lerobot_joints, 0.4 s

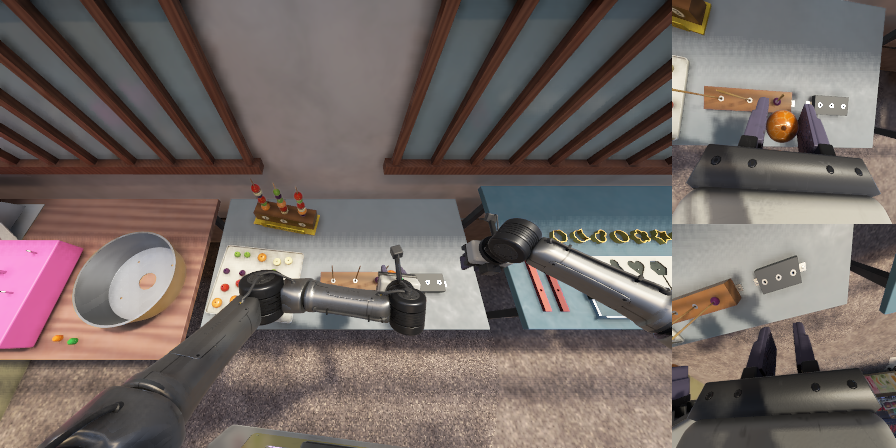R joints 69 66 -94 111 73 -72 48, 435 -355 318, 0 0 -100, 0 -100 0, 24. L joints 40 -3 -84 100 1 -104 -95, 386 -135 305, 63 1 -78, 1 -100 0, 37. Torso joints 552. Base. Head 6 64. Camera 221 6 940, 43 4 -90, 10 -99 0
{"right_j1.pos": 69.1, "right_j2.pos": 65.7, "right_j3.pos": -94.3, "right_j4.pos": 110.8, "right_j5.pos": 72.9, "right_j6.pos": -71.5, "right_j7.pos": 48.2, "right_grip.pos": 26, "left_j1.pos": 39.9, "left_j2.pos": -2.7, "left_j3.pos": -84.4, "left_j4.pos": 100.3, "left_j5.pos": 0.8, "left_j6.pos": -103.6, "left_j7.pos": -94.9, "left_grip.pos": 39, "t1.pos": 552.4, "forward.pos": 0.0, "left.pos": 0.0, "turn_left.pos": 0.0, "pan.pos": 5.8, "tilt.pos": 64.3}

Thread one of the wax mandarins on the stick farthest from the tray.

{"right_j1.pos": 69.0, "right_j2.pos": 65.7, "right_j3.pos": -94.3, "right_j4.pos": 110.9, "right_j5.pos": 72.9, "right_j6.pos": -71.5, "right_j7.pos": 48.2, "right_grip.pos": 26, "left_j1.pos": 41.9, "left_j2.pos": -2.3, "left_j3.pos": -82.4, "left_j4.pos": 95.9, "left_j5.pos": 2.8, "left_j6.pos": -99.2, "left_j7.pos": -96.7, "left_grip.pos": 34, "t1.pos": 552.4, "forward.pos": 0.0, "left.pos": -0.1, "turn_left.pos": 0.0, "pan.pos": 5.9, "tilt.pos": 64.3}
